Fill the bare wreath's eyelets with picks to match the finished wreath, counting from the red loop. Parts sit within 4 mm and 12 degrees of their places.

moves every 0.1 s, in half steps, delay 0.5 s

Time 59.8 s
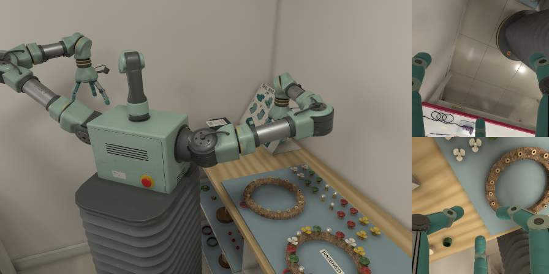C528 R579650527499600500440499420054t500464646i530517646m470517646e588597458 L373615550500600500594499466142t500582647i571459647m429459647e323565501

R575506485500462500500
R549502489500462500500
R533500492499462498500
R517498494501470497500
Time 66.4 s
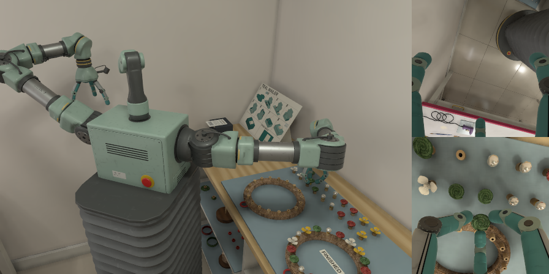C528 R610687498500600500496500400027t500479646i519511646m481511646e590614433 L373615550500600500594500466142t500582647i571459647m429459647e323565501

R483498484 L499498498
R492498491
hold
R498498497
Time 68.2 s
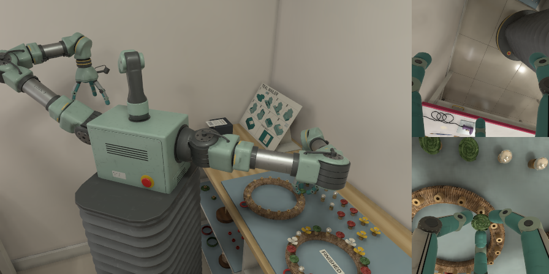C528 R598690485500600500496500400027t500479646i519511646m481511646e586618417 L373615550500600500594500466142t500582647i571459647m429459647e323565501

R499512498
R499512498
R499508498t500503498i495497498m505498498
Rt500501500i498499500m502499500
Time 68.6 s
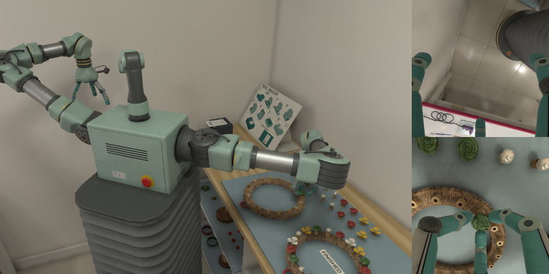C528 R598691485500600500496500400027t500479646i519511646m481511646e586618417 L373615550500600500594500466142t500582647i571459647m429459647e323565501

Rt500499500i501500500m499500500
Rt500498500i502501500m498501500
Rt500497500i502502500m497502500
hold
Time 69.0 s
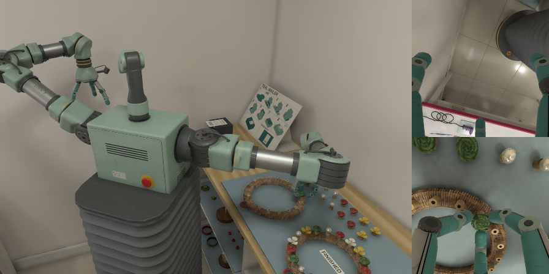C528 R598693485500600500496500400028t500479646i519511646m481511646e586618418 L373615550500600500594500466142t500582647i571459647m429459647e323565501

Rt500498500i501501500m499501500
Rt500498500m499500500
R497496499i501500500
R497486499
R501476497500498500500
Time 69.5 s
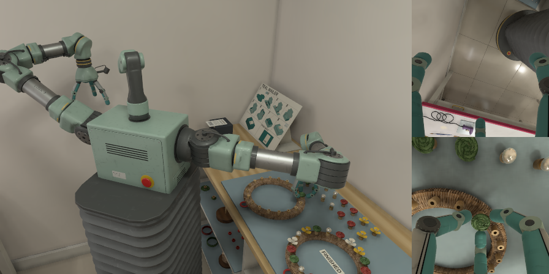C528 R598694485500600500496500400032t500477646i521512646m479512646e586618418 L373615550500600500594500466142t500582647i571459647m429459647e323565501

R512468493500492500500
R529466487500486500500
R555474476500478500500
R580484466500472500500
R598492457500468500500
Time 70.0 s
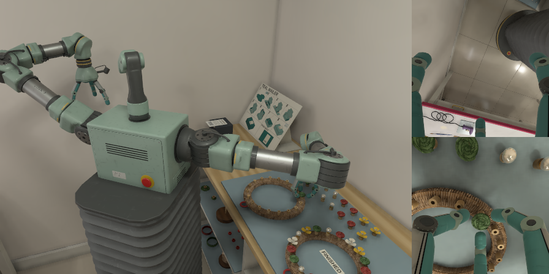C528 R598692485500600500496500400036t500474646i522513646m478513646e586618417 L373615550500600500594500466142t500582647i571459647m429459647e323565501

R610496454499466498500
R615498451499466498500
R614498452499466498500
R608500454499466498500
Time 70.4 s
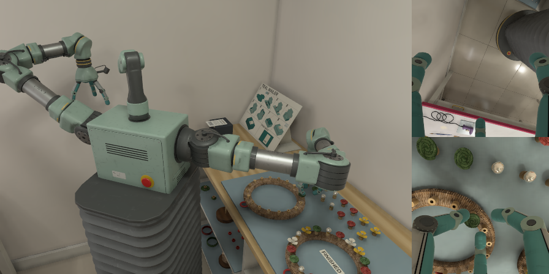C528 R604688483500600500506500400036t500474646i522513646m478513646e585618416 L373615550500600500594500466142t500582647i571459647m429459647e323565501

R598502457501466497500
R582510465501466497500
R562518472501466497500
R538522482500466500500
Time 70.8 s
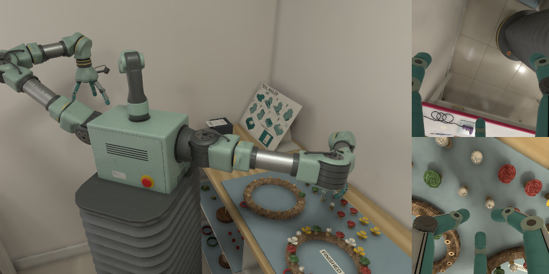C528 R623688475499600500525500403036t500474646i523513646m478513646e586617416 L373615550500600500594500466142t500582647i571459647m429459647e323565501

R520522490500468500500
R507516496500474500500
R501508497499482498500
hold
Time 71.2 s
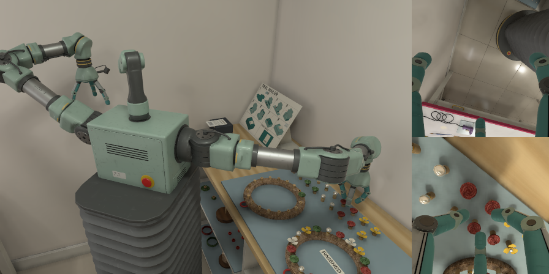C528 R640689468500600500544500410036t500474646i523513646m478513646e587617422 L373615550500600500594500466142t500582647i571459647m429459647e323565501

R497498499
hold
hold
R497510499
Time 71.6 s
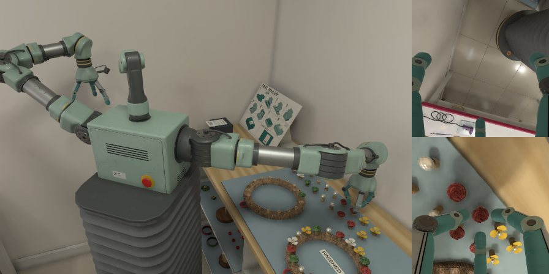C528 R644694466499600500560500420036t500474646i523513646m478513646e588617427 L373615550500600500594500466142t500582647i571459647m429459647e323565501

R497524499
R496528498
R496520498
hold
R497500499502500499500
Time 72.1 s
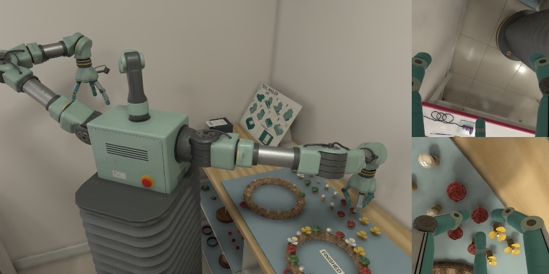C528 R644694466500600499562500421036t500474646i523513646m478513646e588618427 L373615550500600500594500466142t500582647i571459647m429459647e323565501

hold
Rt500504500i497498500m503498500
Ri496498500m504498500
Rt500505500i496498500
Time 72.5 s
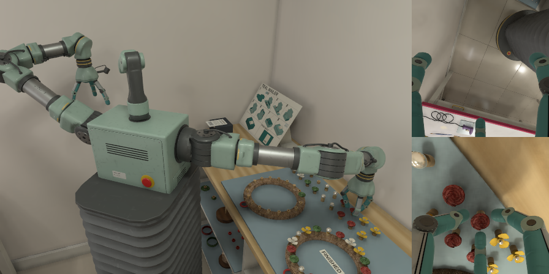C528 R644699466500600499562500421036t500474646i523513646m478513646e589618428 L373615550500600500594500466142t500582647i571459647m429459647e323565501

Rt500501500i499499500m501499500
Rt500503499i495497498m505497498
Rt500504498i493496497m507496497
Rt500506498
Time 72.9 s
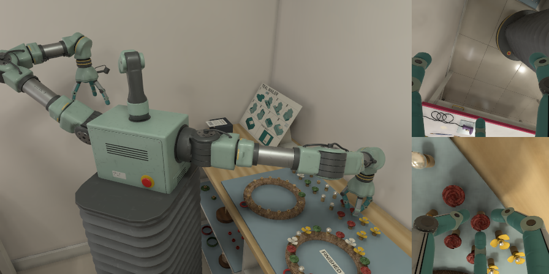C528 R644699466500600500562500421033t500476646i522513646m479512646e589618428 L373615550500600500594500466142t500582647i571459647m429459647e323565501

R499484498
R499470498
R497458499
R493452500
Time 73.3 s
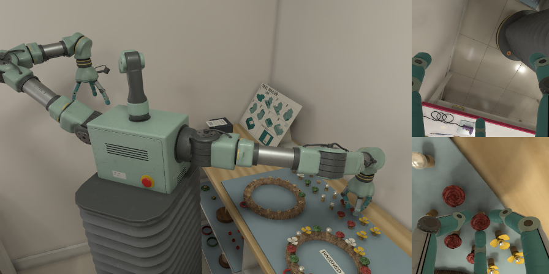C528 R644699466500600500562500421028t500478646i519511646m481511646e589618428 L373615550500600500594500466142t500582647i571459647m429459647e323565501

R478450502
R457454507
R430464512
R410478517
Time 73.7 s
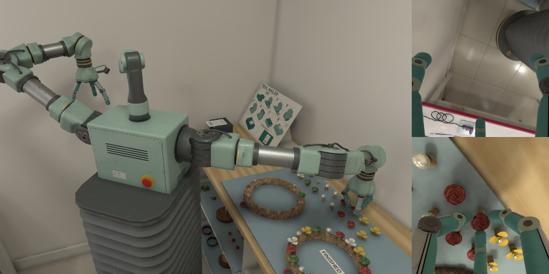C528 R644695466500600500562500421027t500479646i519511646m481511646e588618427 L373615550500600500594500466142t500582647i571459647m429459647e323565501

R396488518
R392494519
R392496519
R393498520
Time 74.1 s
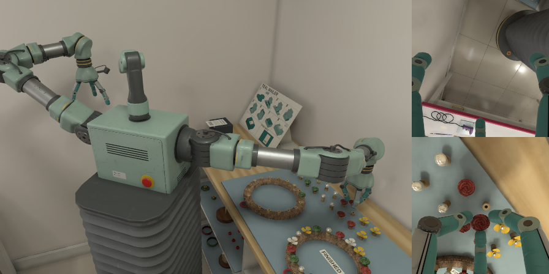C528 R638688468500600500562500421027t500479646i519511646m481511646e587617420 L373615550500600500594500466142t500582647i571459647m429459647e323565501

R393498520e489506478
R396498518e491510485
R409496515
R426496512
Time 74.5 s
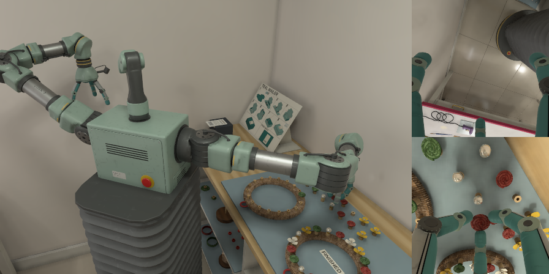C528 R623687471501600500562499421027t500479646i519511646m481511646e584617413 L373615550500600500594500466142t500582647i571459647m429459647e323565501

R445498510
R461498505
R479498504
R487498501
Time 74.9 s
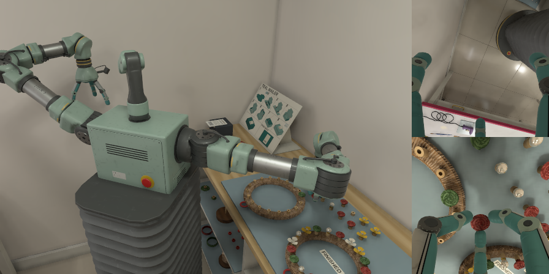C528 R605687474501600500562499421027t500479646i519511646m481511646e582618408 L373615550500600500594500466142t500582647i571459647m429459647e323565501

hold
hold
hold
R499504498
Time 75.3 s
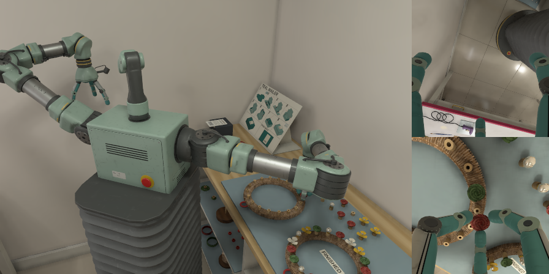C528 R595687476501600500562500421027t500479646i519511646m481511646e582618407 L373615550500600500594500466142t500582647i571459647m429459647e323565501

R499512498
R499518498
R497516499i493498497
R497514499
R499510498
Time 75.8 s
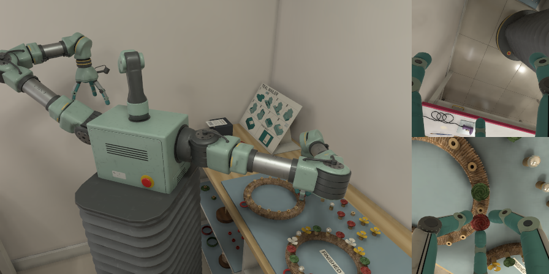C528 R594687476500600500562500421027t500479646i519511646m481511646e582618407 L373615550500600500594500466142t500582647i571459647m429459647e323565501

R499506498
hold
hold
hold
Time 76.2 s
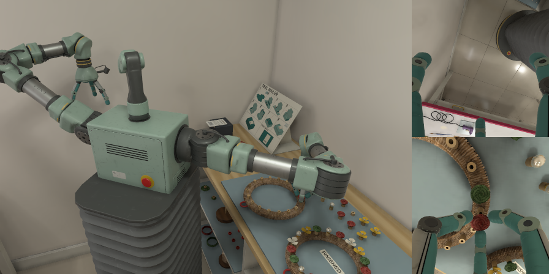C528 R594690476500600500561500421027t500479646i518511646m481511646e582618408 L373615550500600500594500466142t500582647i571459647m429459647e323565501

R499504498i494496498m507496497
R499510498
R499512498
R499508498t500503498i495498498m505497498
Rt500501499i498499499m502499499
Rt500499500i501501500m499500500
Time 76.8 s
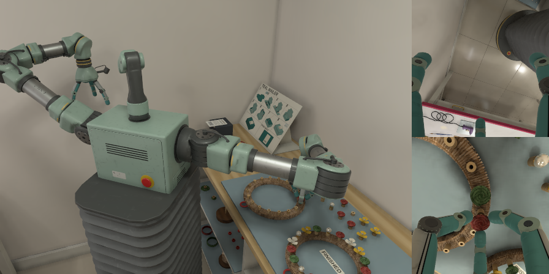C528 R594691476500600500562500421027t500479646i518512646m481511646e582618408 L373615550500600500594500466142t500582647i571459647m429459647e323565501

Rt500498500i502501500m498501500
Rt500497500i503502500m497502500
hold
Rt500498500m499501500
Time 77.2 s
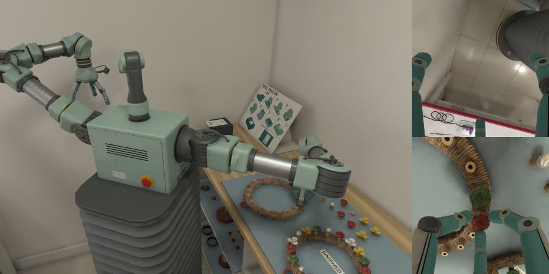C528 R594694476500600500562500421028t500479646i519511646m481511646e583618409 L373615550500600500594500466142t500582647i571459647m429459647e323565501

Ri501500500
Rt500499500
R499488498
R501476497t500503500i497498500m503498500
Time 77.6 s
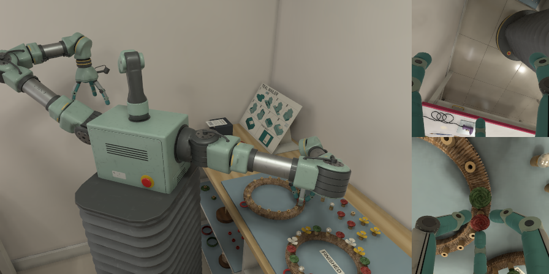C528 R594694476500600500562500421032t500476646i521512646m479512646e583618409 L373615550500600500594500466142t500582647i571459647m429459647e323565501

R512466493500504500500t500502500i497498499m503498499
R528466485500506500500i498499500m502499500
R555474476500510500500t500501500i498499499m502499499
R578484467500512500500t500504499i494496498m506497498e495504491
R596494458500514500500t500501500i499499500m501500500e498506497
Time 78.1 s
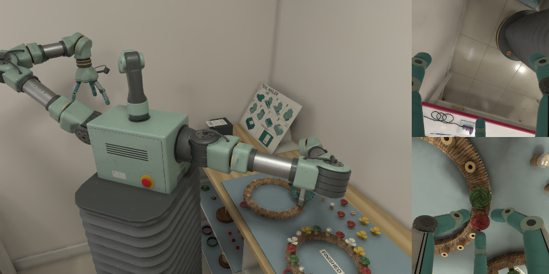C528 R594693476500600500562500421036t500474646i522513646m478513646e583618408 L373615550500600500594500466142t500582647i571459647m429459647e323565501

R603496454500514500500t500503499i496497499m504498499
R606498452500514500500t500500501i501501501m499500501
R606496452500514500500t500499501i502502501m498501501
R609498453499514498500
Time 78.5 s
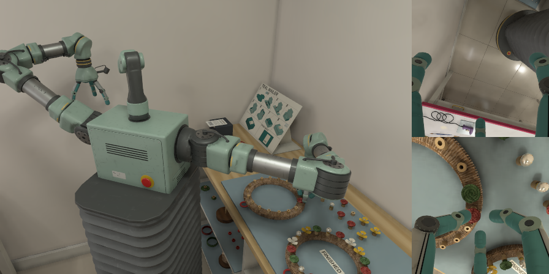C528 R599688474500600500559500419030t500476646i520512646m480511646e582618407 L373615550500600500594500466142t500582647i571459647m429459647e323565501

R608498454499514498500m498501501
R604500456499516498500
R596504458499516498500
R579514464499516498500
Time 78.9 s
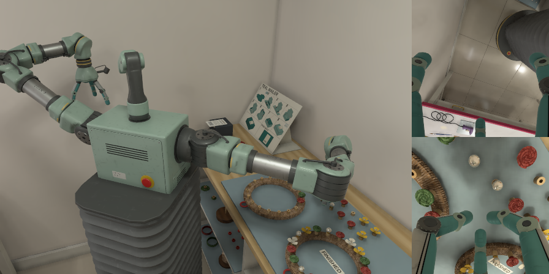C528 R616688467499600500552501415023t500479646i516509645m483510645e582618406 L373615550500600500594500466142t500582647i571459647m429459647e323565501

R558524472501514497500
R535526481501514497500
R517522490501514497500
R507514496499512498500
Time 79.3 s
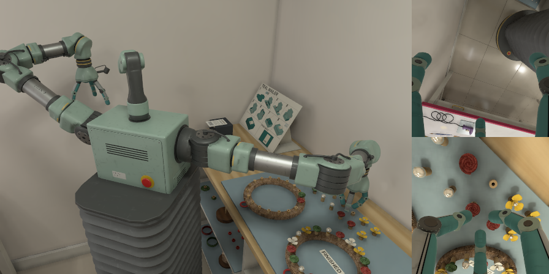C528 R635688459499600500544500410028t500478647i519511646m481511646e584617413 L373615550500600500594500466142t500582647i571459647m429459647e323565501

R499508498
hold
hold
hold
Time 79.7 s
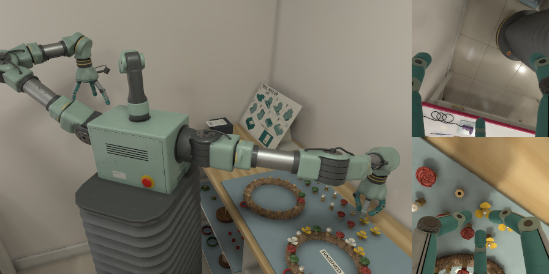C528 R647692454499600500536500407028t500478647i519511646m481511646e587618421 L373615550500600500594500466142t500582647i571459647m429459647e323565501

R499510498
R499524498
R497528499
R497520499
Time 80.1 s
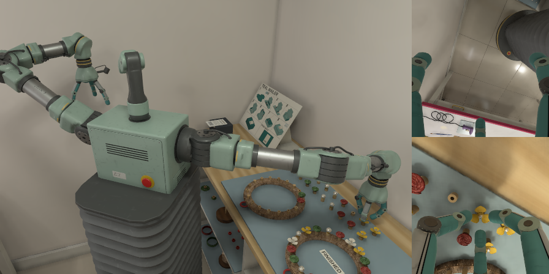C528 R648695454500600500531500405028t500478647i519511646m481511646e587618423 L373615550500600500594500466142t500582647i571459647m429459647e323565501

hold
R497502499
hold
Rt500504500i498498500m503498500
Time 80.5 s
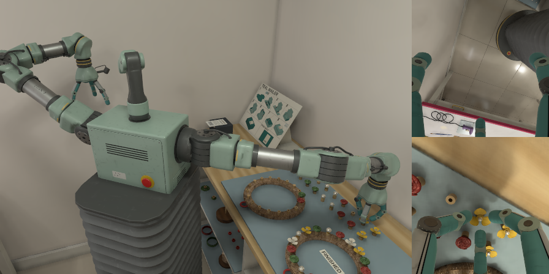C528 R648697453500600500531500405028t500478647i519511646m481511646e588618423 L373615550500600500594500466142t500582647i571459647m429459647e323565501

Rt500505500i497498500m504498500
Rm504498500
Rt500502499m502499499
Rt500504498i494497498m506496497
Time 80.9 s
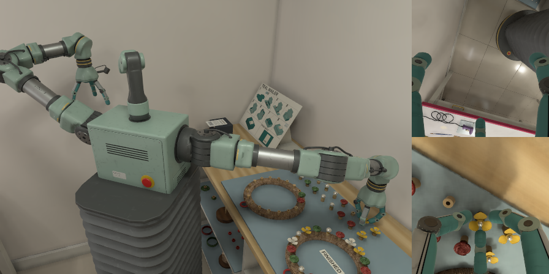C528 R648700454500600500531500405028t500478647i519511646m481511646e588619424 L373615550500600500594500466142t500582647i571459647m429459647e323565501

Rt500505498i493496497m507496497
R499492498
R499482498i495497497
R497468499
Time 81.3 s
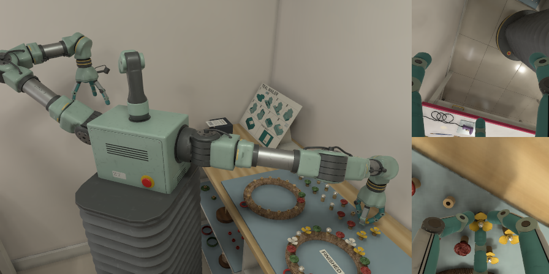C528 R648700454500600500531500405022t500482647i517510646m484510647e588619424 L373615550500600500594500466142t500582647i571459647m429459647e323565501

R496458500
R492454502i495497498
R481452511
R465454523
